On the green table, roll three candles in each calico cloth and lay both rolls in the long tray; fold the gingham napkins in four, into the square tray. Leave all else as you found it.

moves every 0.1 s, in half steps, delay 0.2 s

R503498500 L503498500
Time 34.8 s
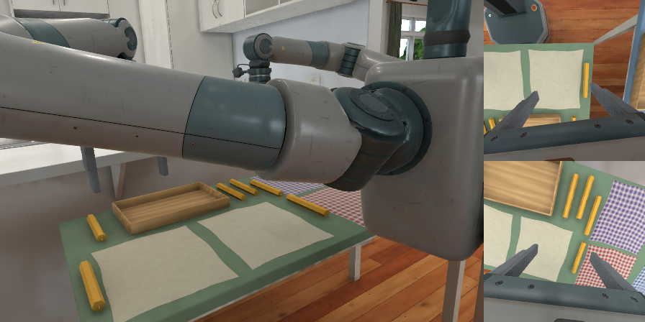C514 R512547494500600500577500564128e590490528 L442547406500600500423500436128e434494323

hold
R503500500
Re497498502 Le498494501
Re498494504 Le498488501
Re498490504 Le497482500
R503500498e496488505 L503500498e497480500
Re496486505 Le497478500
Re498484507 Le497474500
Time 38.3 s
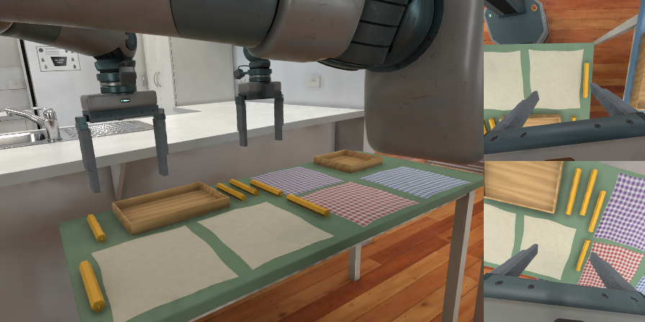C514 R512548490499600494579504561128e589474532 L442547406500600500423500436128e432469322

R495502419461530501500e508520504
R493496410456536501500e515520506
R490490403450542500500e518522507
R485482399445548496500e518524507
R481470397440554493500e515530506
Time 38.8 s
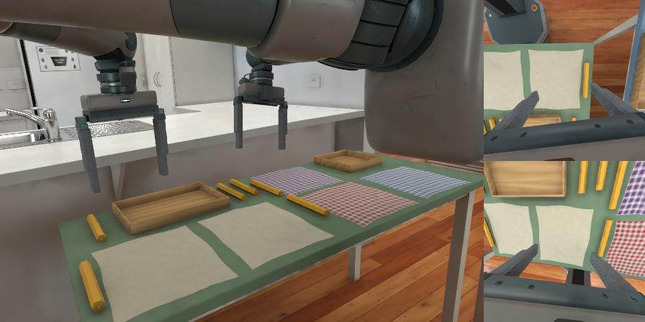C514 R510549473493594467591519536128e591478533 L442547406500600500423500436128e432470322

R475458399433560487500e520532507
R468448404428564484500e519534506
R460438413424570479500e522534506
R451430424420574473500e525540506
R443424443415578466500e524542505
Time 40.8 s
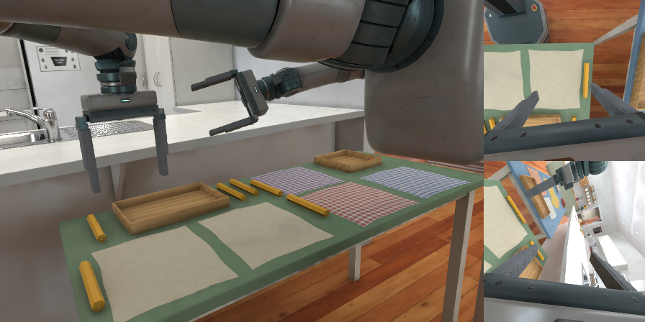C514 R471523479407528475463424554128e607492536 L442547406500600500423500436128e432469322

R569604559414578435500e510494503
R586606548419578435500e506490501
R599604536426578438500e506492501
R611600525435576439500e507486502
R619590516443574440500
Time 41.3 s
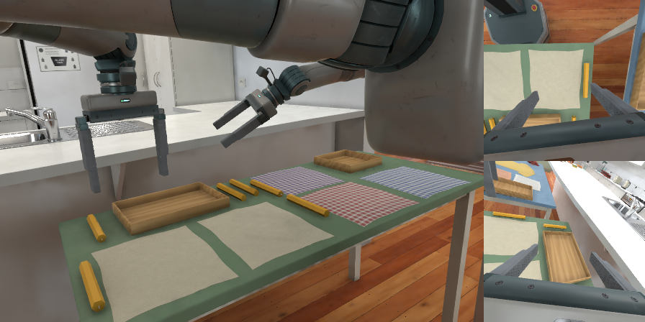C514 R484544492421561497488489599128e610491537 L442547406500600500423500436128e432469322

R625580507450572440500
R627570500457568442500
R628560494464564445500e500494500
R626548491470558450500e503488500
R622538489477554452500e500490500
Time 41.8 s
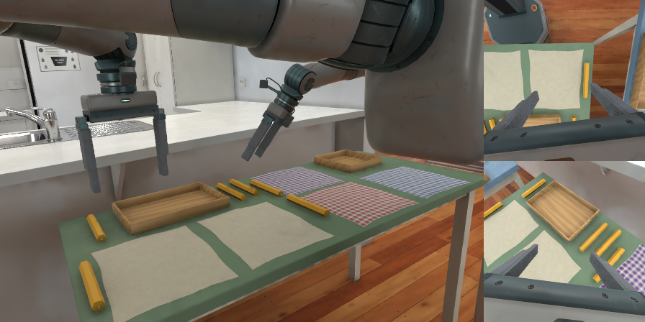C514 R509562493452588503540519590128e612490537 L442547406500600500423500436128e432469322

R613528488481548454500
R605520487486544458500
R595512487490538463500
R586508488490532467500
R573504491494528472500
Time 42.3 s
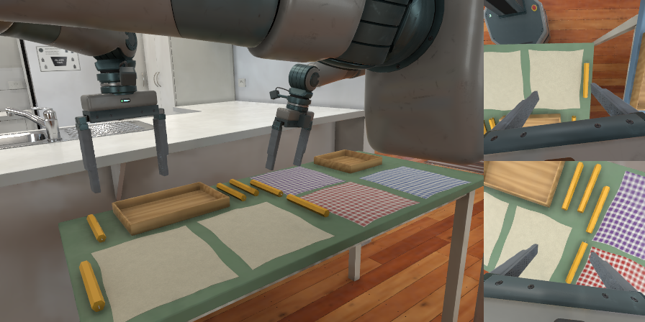C514 R532568491482598502573512567128e613489537 L442547406500600500423500436128e432469322

R561502492495522476500
R547500493497516482500
R532498493498512487500
R522498496
hold
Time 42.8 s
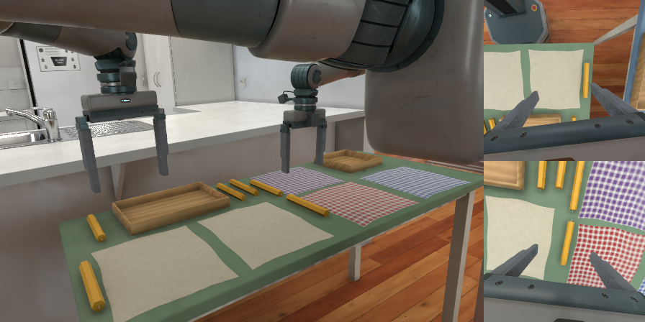C514 R544569489498600500584502554128e614488538 L442547406500600500423500436128e432469322

hold
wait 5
R503496498
hold
hold
R503498500
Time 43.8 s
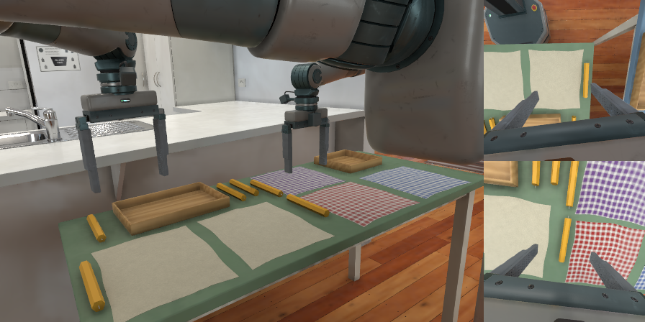C514 R545568489500600500585500553128e614488538 L442547406500600500423500436128e432469322

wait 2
R503518500500500500478
R503538500500500500460
R503568500502500499460
R503590500502500499460
R503602500500500500460
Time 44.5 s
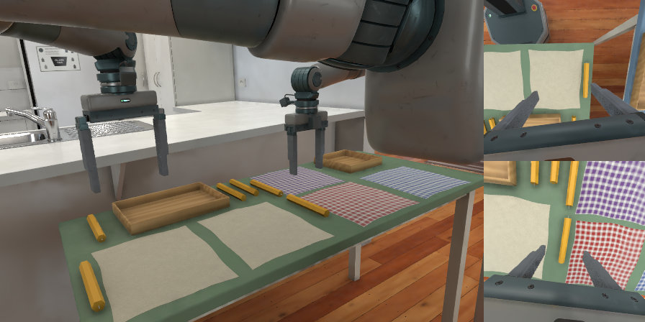C514 R545573489500600500585500553083e613491537 L442547406500600500423500436128e432469322

R503602500501500502488
R503592500
R504580499
R503562500
R502548499
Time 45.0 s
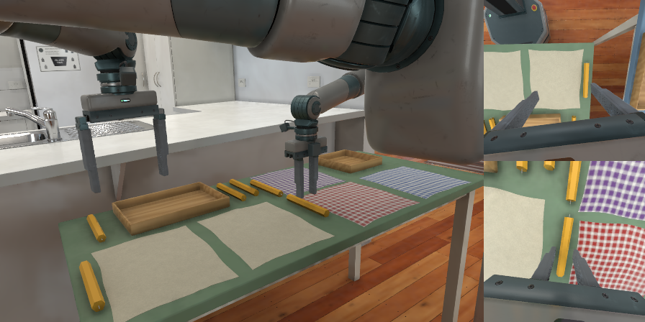C514 R545593489501600500585499553041e613504535 L442547406500600500423500436128e432469322

R502528499
hold
hold
hold
hold
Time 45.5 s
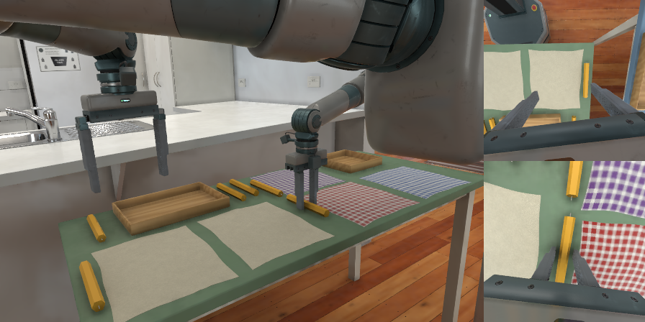C514 R545600489500600501585500553041e613508534 L442547406500600500423500436128e432469322

R503500500500500500493
R502500499500500500486
hold
R502498499498500501493
hold
hold
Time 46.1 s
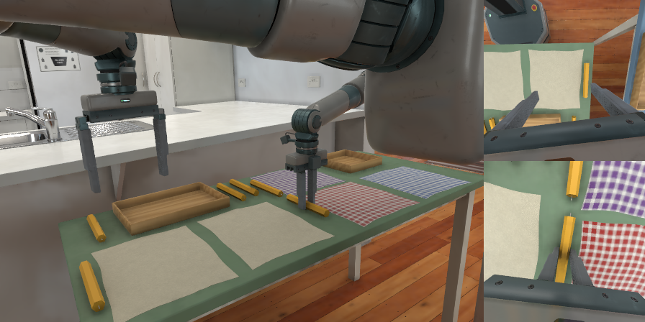C514 R545600489500600501585499553024e613509534 L442547406500600500423500436128e432469322

R502498499
R502498499500500500495
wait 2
R502480499500498500500e495484504
R500464500500494500500e495472506
R500450500500490500500e493462508
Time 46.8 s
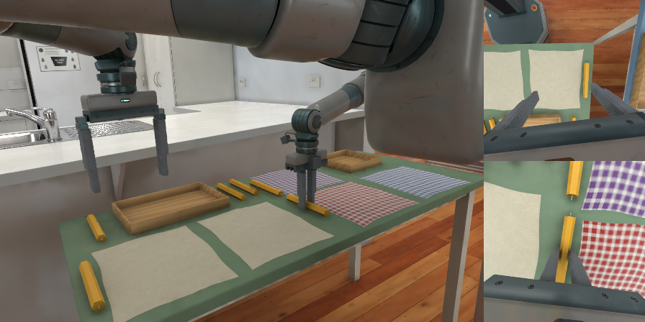C514 R545600489500600500585500553024e613508534 L442547406500600500423500436128e432469322

R502446499500486500500
R499458496500484500500
R497474492500480500500
R492488489500478500500
R487492482500474500500
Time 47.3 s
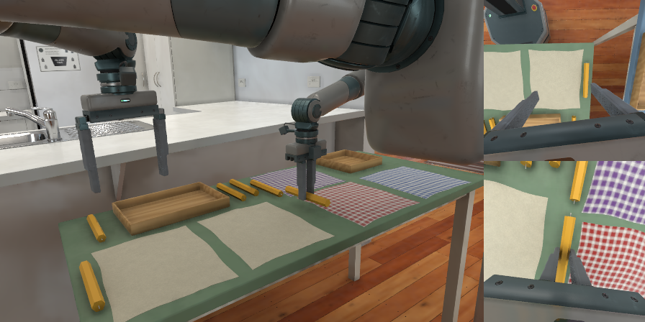C514 R545591489500600500580500560023e612502536 L442547406500600500423500436128e432469322

R481494474500470500500
R477494470500466500500
R472496463500462500500
R469496461500460500500
R465496456500458500500
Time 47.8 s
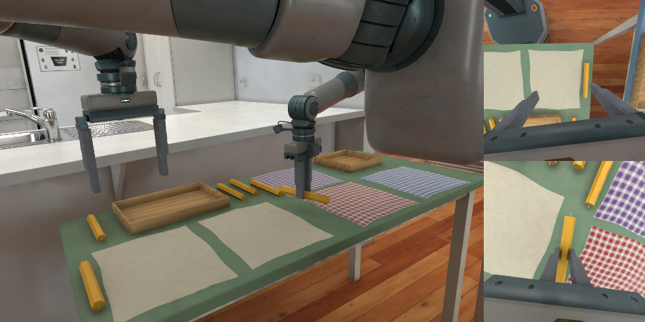C514 R541590484500600500566500575023e605501535 L442547406500600500423500436128e432469322

R463496453500458500500
R460496450498454501500
R459496448498454501500e428492477
R458496447498452501500
R458496447500452500500
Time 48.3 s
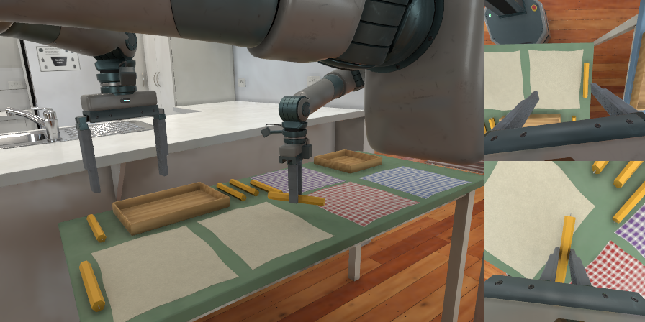C514 R534589476501600500543500590023e594501532 L442547406500600500423500436128e432469322

R458496447500452500500
R458496447501452502500
R459496448500454503500
R460496450500454503500
R463496453498456501500
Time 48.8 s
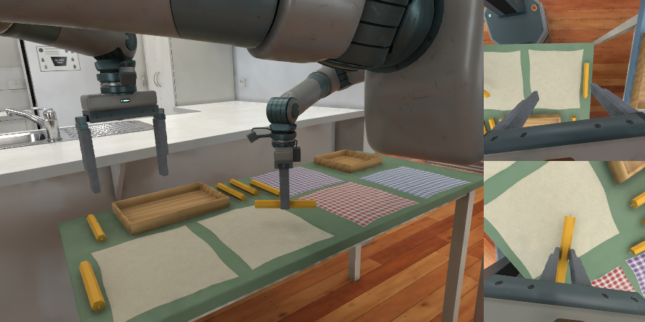C514 R524589464501600500507500600023e577499525 L442547406500600500423500436128e432469322

R465498456500458500500
R467498460500460500500
R471498464501462502500
R477496470501464502500
R481496474498468501500e470490480
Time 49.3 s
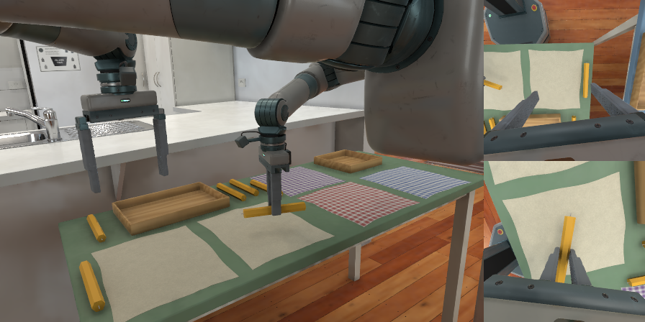C514 R516589455501600500476500597023e566499519 L442547406500600500423500436128e432469322

R486498481498472501500
R490500487500476500500
R497516492500480500500
R499530496500482500500
R503544498500486500500
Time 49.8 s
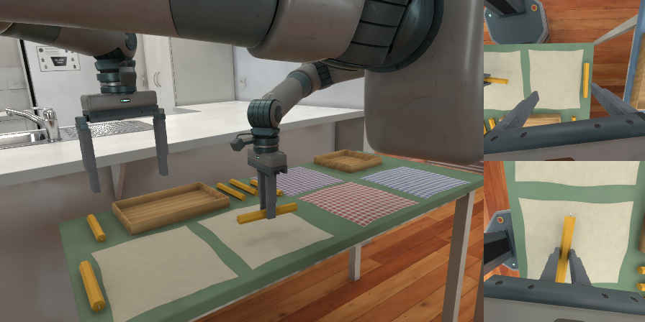C514 R512589451500600500456500590023e561497515 L442547406500600500423500436128e432469322

R503544500501490502500
R503532500501494502500
hold
hold
hold
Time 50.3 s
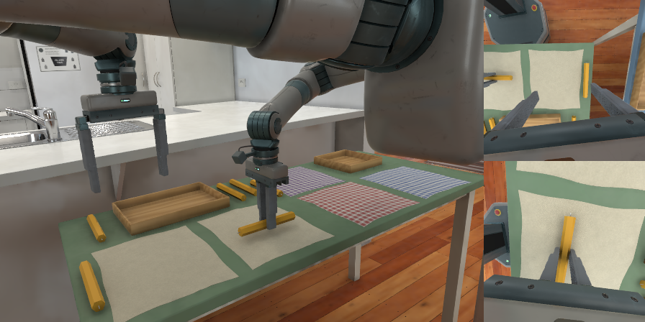C514 R512597450500600500449500586023e561502514 L442547406500600500423500436128e432469322

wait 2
R503500500
R503502500
R503504500
R502504499
R502504499
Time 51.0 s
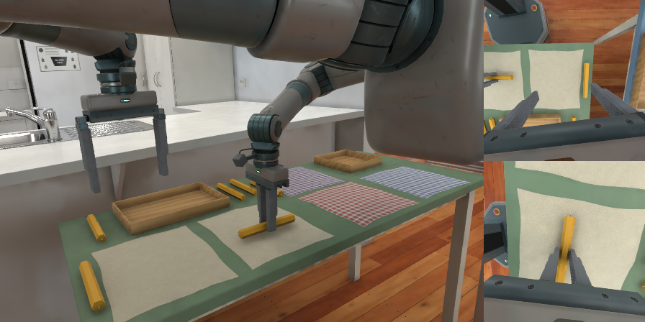C514 R512598451500600500449500586023e561503514 L442547406500600500423500436128e432469322

hold
R503502500
R503502500
R503504500
R503504500
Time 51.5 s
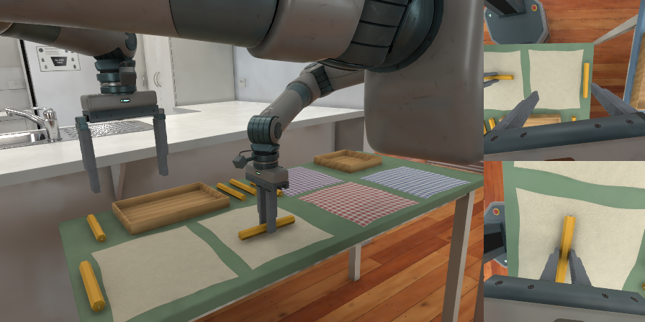C514 R512599451500600500449500586023e561503514 L442547406500600500423500436128e432469322

R504504499
R504504499
hold
R502502499
hold
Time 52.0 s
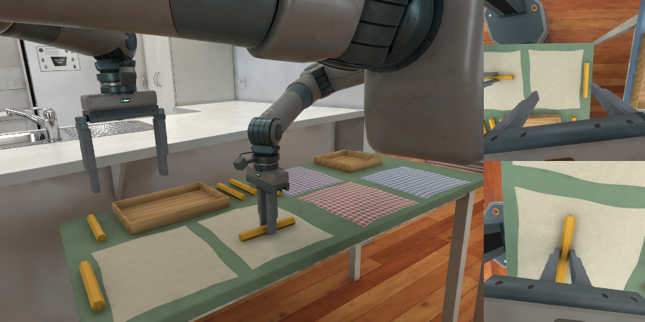C514 R512600451500600500449500586023e561504514 L442547406500600500423500436128e432469322

R503498500
hold
hold
R502498499
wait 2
R502498499500500500510
R503498500500498500503
R503498500499498498509
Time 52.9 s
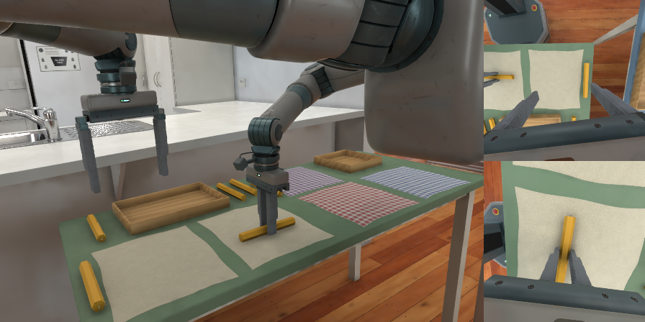C514 R512600450500600500449500586025e561504514 L442547406500600500423500436128e432469322

hold
R502496499500500500503
R502480499500504500500
R502462499500506500500
R501448502500510500500
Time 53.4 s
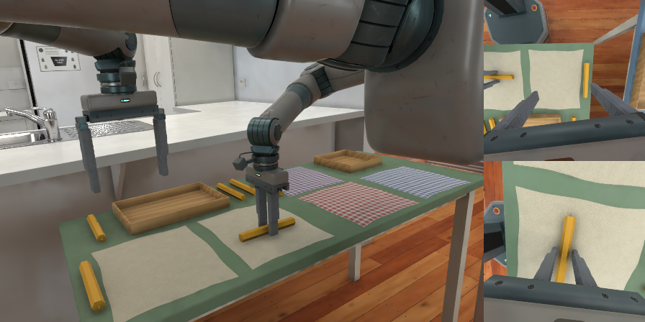C514 R512600450501600500448500585036e561504514 L442547406500600500423500436128e432469322

R501444502500512500500
R502456506500516500500
R504472512500520500503
R504484525500524500500
R503490538500528500500
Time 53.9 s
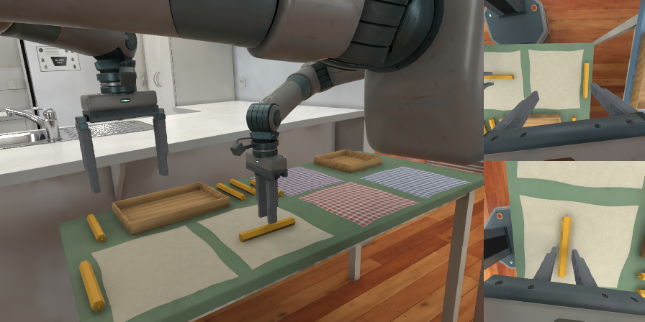C514 R512590451501600500457501590039e562499516 L442547406500600500423500436128e432469322

R504492552500532500500
R504494562500534500500
R505494574500538500500
R505494584500540500500e552494533
R507496592500544500500e555490534
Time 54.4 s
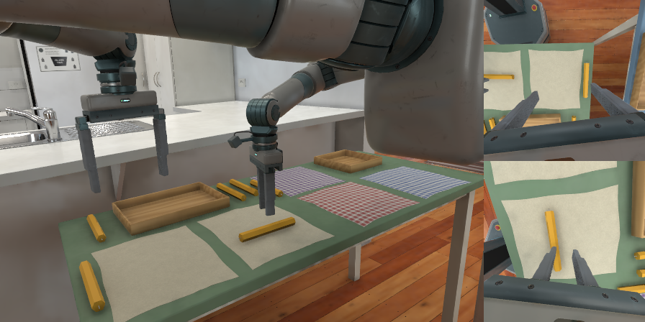C514 R512589462501600499478501598039e569498521 L442547406500600500423500436128e432469322

R507496600500546500500
R508496604500548500500
R509496608501550502500
R508496611501550502500
R508496614502550499500
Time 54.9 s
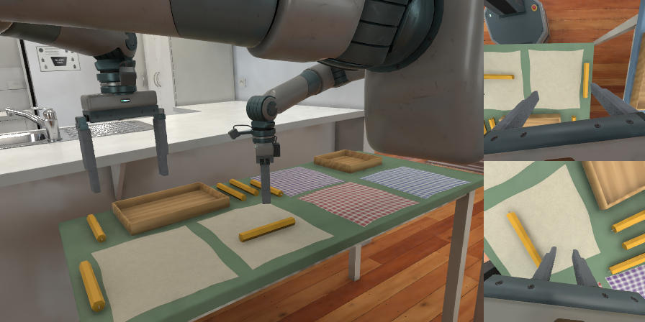C514 R513588482501600499511501599039e581497528 L442547406500600500423500436128e432469322

R508496614502550499500
R507496612502548499500e542494516
R508498611501548502500e535494514
R507496607501546502500
R508498601501544502500
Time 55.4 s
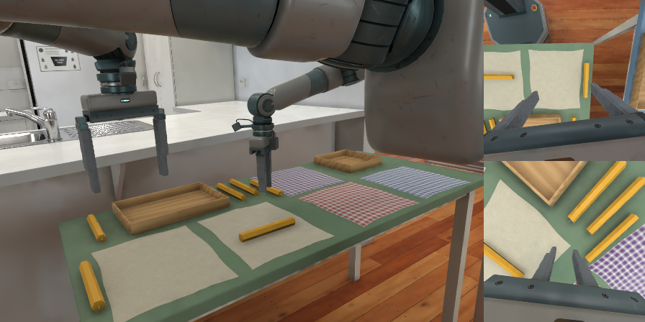C514 R514588505501600499545500589039e591496532 L442547406500600500423500436128e432469322

R506496595501542502500
R506498585500540500500
R506498578502536499500
R505498566502532499500
R505498554501528502500
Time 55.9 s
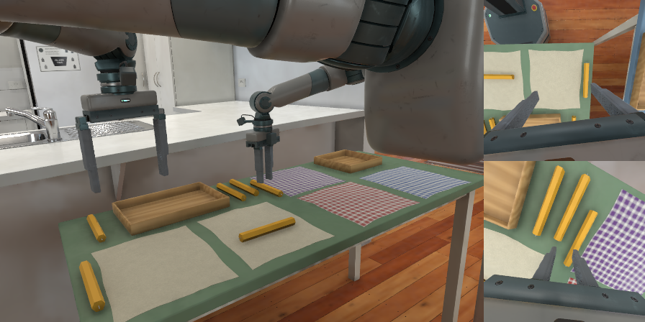C514 R515588525501600499569500572039e597496533 L442547406500600500423500436128e432469322

R504498539501524502500
R504500529501518502500
R502510516500514500500
R503526508500512500500
R503544500e485520494
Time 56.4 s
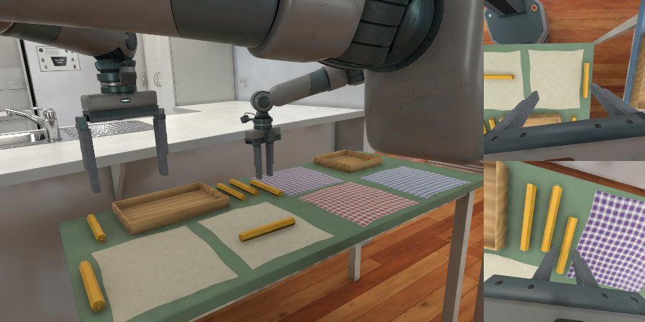C514 R516588533500600499579500561039e598496534 L442547406500600500423500436128e432469322

R502556499500506500500e486528491
R502556499500506500500
R503546500
R503530500
hold
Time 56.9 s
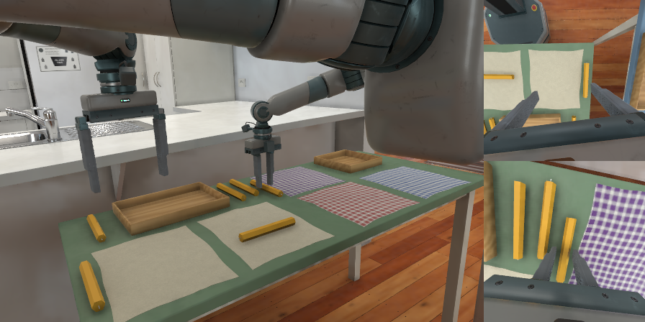C514 R516598533501600499583500556039e596502532 L442547406500600500423500436128e432469322

hold
hold
hold
R503498498501500502494
R504496499503502500488
R504496499
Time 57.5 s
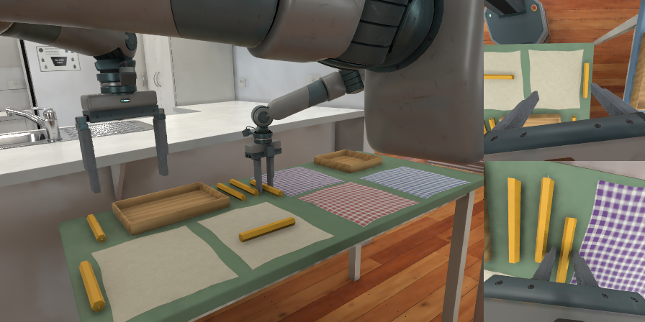C514 R516600533500600499583500555033e596503532 L442547406500600500423500436128e432469322

R504496499501502502493
R504496499501500502500
R504496499
hold
R503496500500500500495
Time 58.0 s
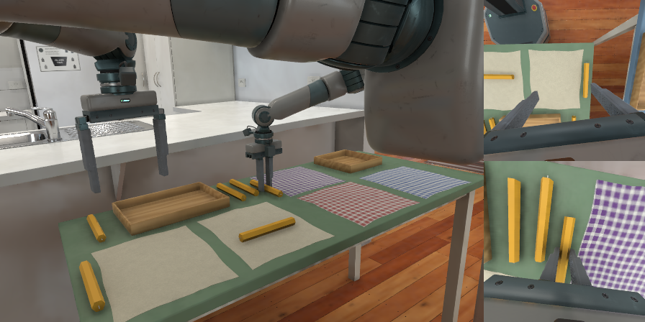C514 R516600533500600500584500555024e597503532 L442547406500600500423500436128e432469322

hold
R502498499
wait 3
R504476499500498500500
R504456499500496500500
R503438500500494500500
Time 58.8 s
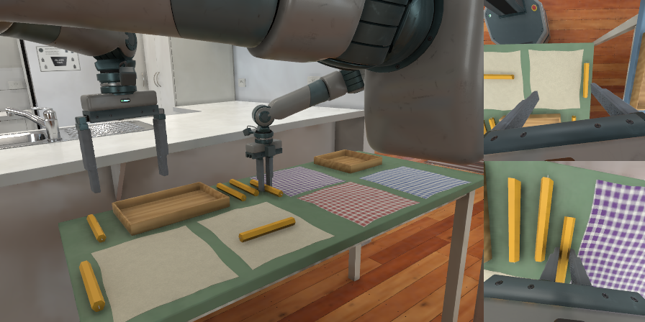C514 R516600533500600500584500555023e597502532 L442547406500600500423500436128e432469322

R504436499500490500500
R502452496497486500500
R500472490497484500500
R500488483497480500500
R497494472497478500500
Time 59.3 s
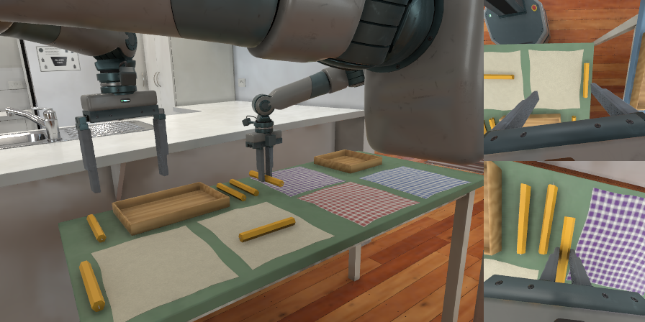C514 R516590533500600500581500559023e598497534 L442547406500600500423500436128e432469322

R495496464497472500500e482496496
R493496453496470498500
R492496446496466498500
R492498439493464498500
R491498432493460498500
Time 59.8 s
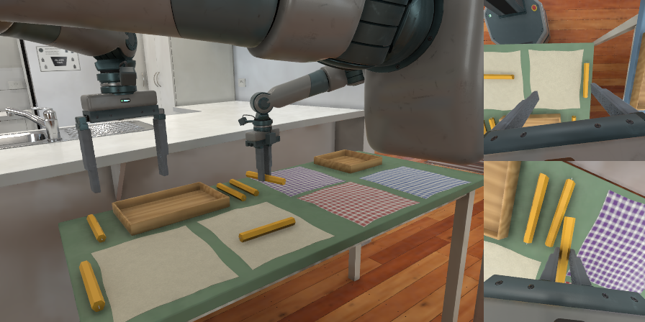C514 R515588526501600498568501574023e596496533 L442547406500600500423500436128e432469322

R489498426492458499500
R487498420492456499500
R488498417492454499500
R487498412492454499500e461504484
R489496411491454502500e461504484
